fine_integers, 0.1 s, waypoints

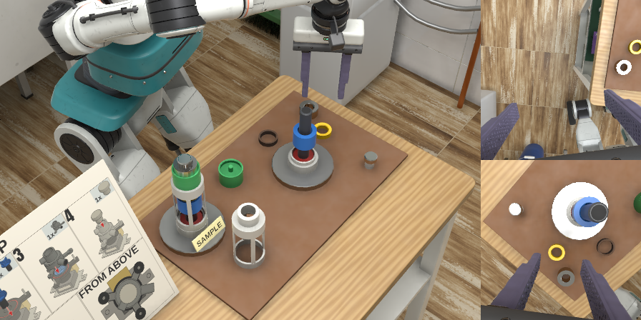R 488 -29 156, 0 -1 -100, -93 -37 0, 60. L 430 220 242, 0 0 -100, 0 -100 0, 128. Base. Camera 864 -1067 1191, -32 58 -75, 89 46 -2
48797,-2897,15588,25995,-17537,18,6027,42982,22010,24195,-31415,-29,-8,12800,0,0,0

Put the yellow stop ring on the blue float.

48743,-712,8886,25991,-17567,-35,6027,43034,22008,24168,-31422,-27,-11,12800,-49,3,-2
